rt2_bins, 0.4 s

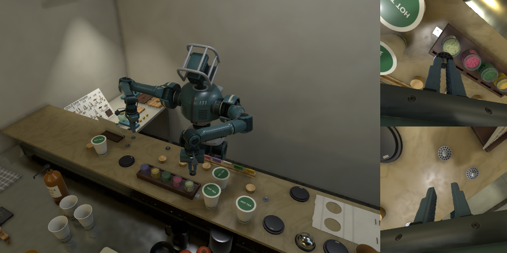R 359 -318 122, 8 -5 -100, -51 -86 0, 26. L 556 206 168, -2 0 -100, 37 -93 -1, 10. Base. Camera 1340 615 1063, -72 -38 -58, -46 89 -2

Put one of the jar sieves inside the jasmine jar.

0 93 89 102 126 124 128 195 131 117 92 129 127 124 255 128 128 128
